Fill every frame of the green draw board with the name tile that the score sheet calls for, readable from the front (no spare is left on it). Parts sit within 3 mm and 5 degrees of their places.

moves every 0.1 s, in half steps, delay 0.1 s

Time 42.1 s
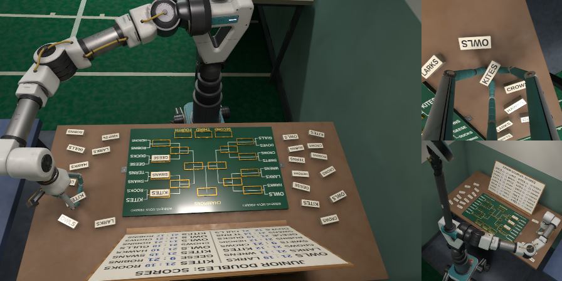C560 R398732322500600500446500584030t500478700i517511700m482512700e389659414

R501492504i495494496
R501478504t500510498i493493498m507494498
R513460506i495493498m505494499
R531448509498504501500
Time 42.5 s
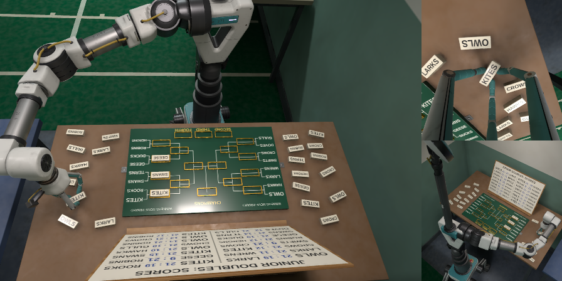C560 R398731322500600500446500584027t500478699i515511699m484510698e389659414

R561452513498510501500t500509498i495492498m503494499
R595464519500516500500
R620482523499520498500
R632494527499520498500
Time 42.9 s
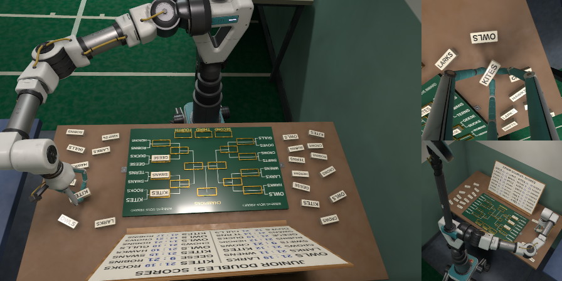C560 R406723324499600499450500587027t500478700i515510699m485510699e389657414

R634498526499522498500i496491498m503494498
R635498528500522500500
R637500527500522500500
R637500527499522498500i496492498m502494499
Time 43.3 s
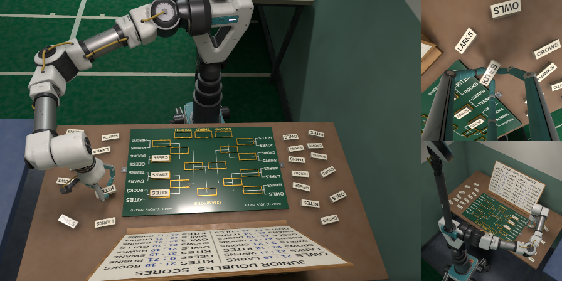C560 R428722328499600499461501592027t500478700i516510699m485510699e391660411

R637500527499522498500
R637500527501522497500
R636500525501522497500m501493499
R636500525501522497500
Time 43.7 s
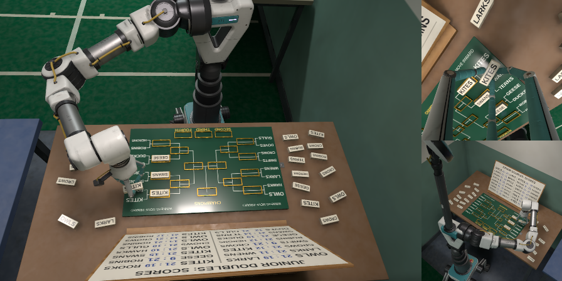C560 R451722332500600499473501596027t500478700i516510699m485510699e397665404

R634500526499522498500e567530434
R632500527500522500500
R621500525500520500500e569518440
R605502522500516500500e561506447
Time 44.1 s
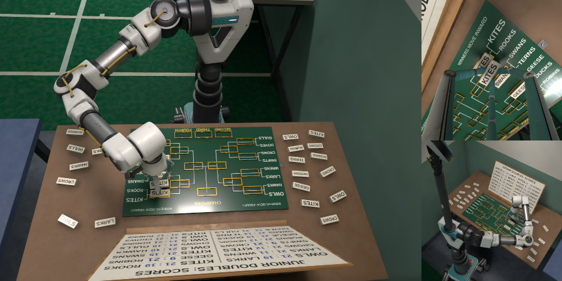C560 R474722335500600499486501599027t500477700i516510699m484510699e406670394

R577506516499512498500e545500461
R547512510
R522514507
R508510505
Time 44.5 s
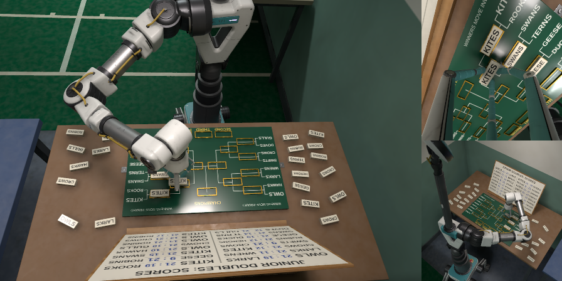C560 R488723338500600499494501600027t500477700i516510699m484510699e414670387

hold
hold
hold
hold
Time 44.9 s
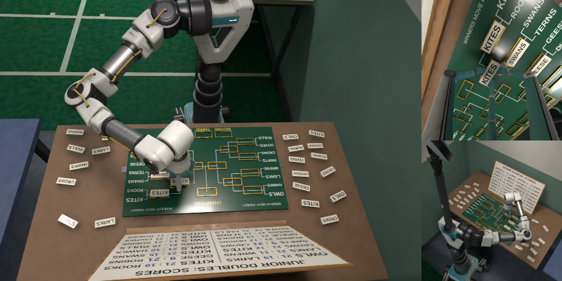C560 R489725338501600499494501600027t500477700i516510699m484510699e414671387

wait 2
R501508504
R500514504498500501500
R500518504
R499518503
R501516502
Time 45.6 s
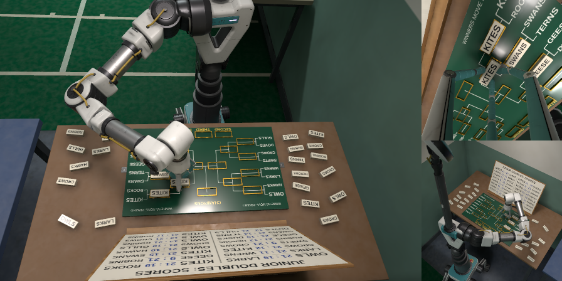C560 R489726338501600498494502600027t500477700i516510699m484510699e414671388

R501514502
R501510504
hold
hold
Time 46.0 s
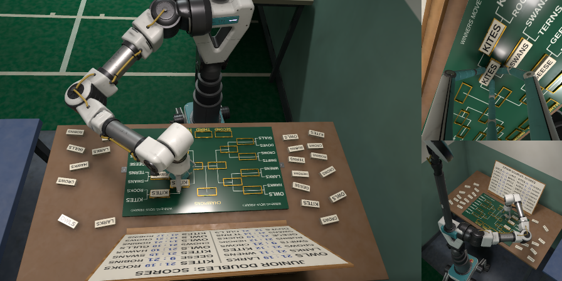C560 R489729338500600498494502600027t500477700i516510699m484510699e414672388

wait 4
Rt500505498i498496499m501497499
Rt500501500i500500501m500500501
Rt500499500i501501500m499501500
Rt500499500i502501500m498501500
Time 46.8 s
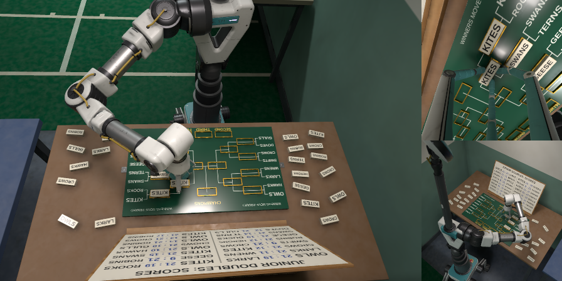C560 R489729338500600498494502600028t500476700i516509699m484510699e414672388

Rt500498500i503501500m497501500
Rt500498500i504502500m496501500
Rt500493500i511506501m489505501
Rt500494500i513506501m488506501
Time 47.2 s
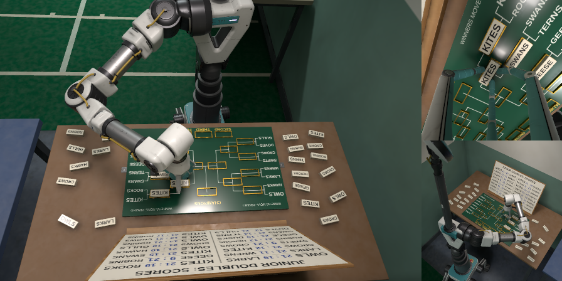C560 R489729338500600498494502600031t500474700i517510699m483510699e414672388

Rt500497499i513506501m488506501
Ri503501500m496502500
Rt500501500m501500500
Ri499500500m503499500
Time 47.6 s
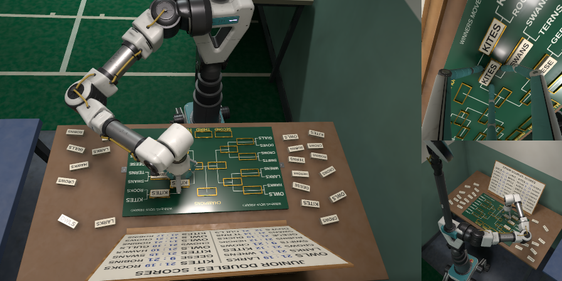C560 R489729338500600498494502600052t500469699i528516699m470517700e414672388

hold
Ri499499501
hold
Ri500499500
R503498501
R501486502
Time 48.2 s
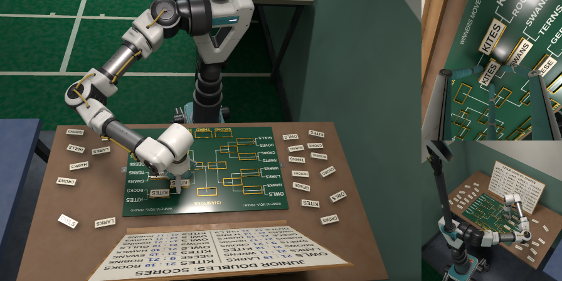C560 R489729338500600498494502600049t500469700i526515700m473516700e414672388

R498472505
R477462513500498500500
R450464526
R416476538501494502500
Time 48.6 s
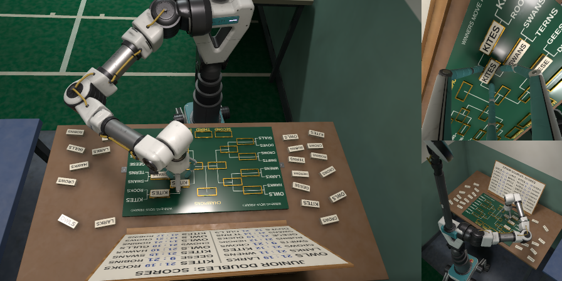C560 R488725339500600498494502600049t500469700i527515699m473516700e413671388

R393488549501492502500
R378496555501490502500
R374498557502492499500
R374500557502492499500
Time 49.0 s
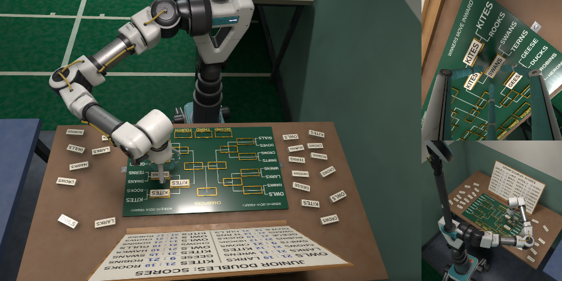C560 R471722346500600498490502599049t500469700i527515699m473516700e400665400

R374500557502490499500
R373500555501490502500
R371498555501490502500
R372500557501492502500
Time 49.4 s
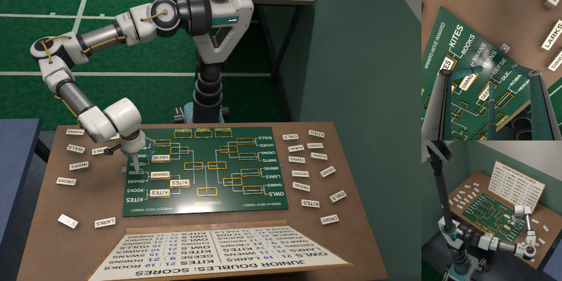C560 R450722355500600499484501599049t500469700i527515699m473516700e386654420

R372500557502492499500
R376500556502492499500
R381500554502492499500
R396500546501492502500e496448568
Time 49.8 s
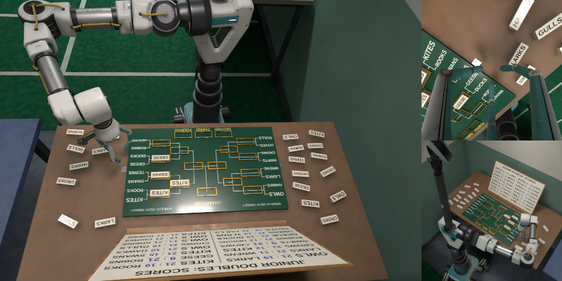C560 R428722364500600499479501598049t500469700i527515699m473516700e379638441

R414502539e499470548
R443508526500496500500e499486526
R468514517e500498504
R488514509500498500500e499508487
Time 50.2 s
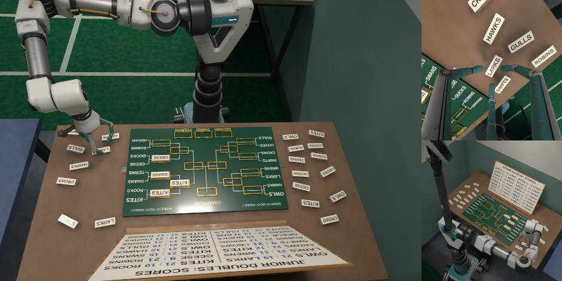C560 R413723371500600500476500597049t500469700i527515699m473516700e379628453

hold
hold
hold
hold
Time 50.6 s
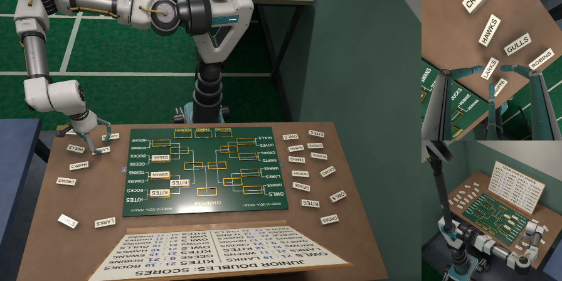C560 R411724371500600500475500597049t500469700i527515699m473516700e379628454

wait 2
R500514500
R500528500
R500536500
R501536502
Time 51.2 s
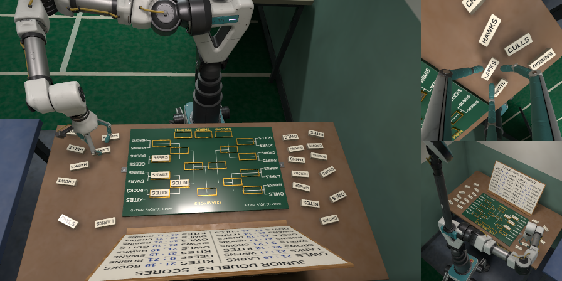C560 R411726371500600500475500597049t500469700i527515699m473516700e379628453

R501528502
R501522502
R501512502
hold
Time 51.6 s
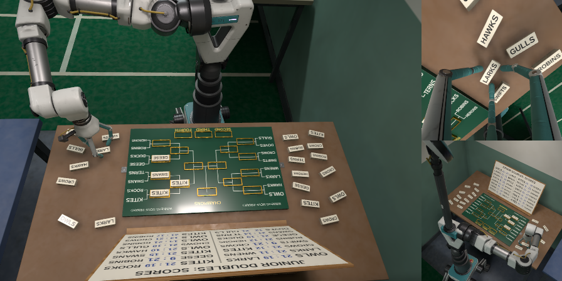C560 R411731371500600500475500597049t500469700i527515699m473516700e379629452

hold
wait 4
Rt500506500i495498500m505497500
Rt500512500i490495500m510494500
Rt500513500i490494500m510494500
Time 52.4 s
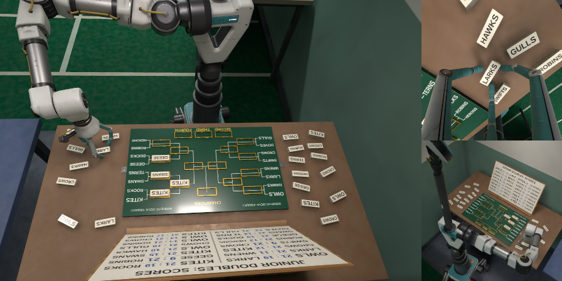C560 R411732371500600500475500597047t500471700i526515699m474515700e379629452

Rt500506500i490494500m510494500
Rt500504498i498498498m503497498
Rt500508497i494495497m506495497
R501492504t500509497i496495497m504495497
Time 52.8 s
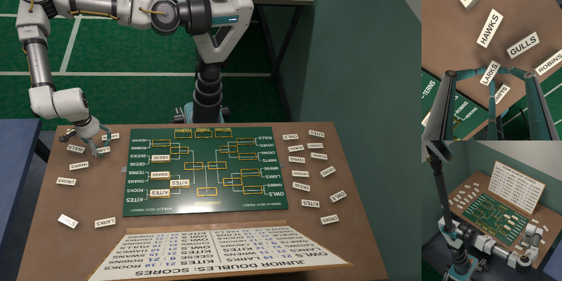C560 R411732371500600500475500597029t500478700i517511700m483511700e379629452

R501478504t500510497i494494498m506493498
R513460501t500509498i495493498m505493498
R533448498
R568452493500502500500
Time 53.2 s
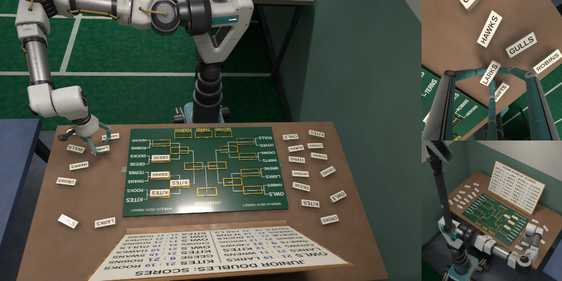C560 R411729371500600500475500597028t500479699i517511699m484511699e379629453

R603468489500504500500
R627484484
R641494483500506500500m504493498
R643498482500506500500
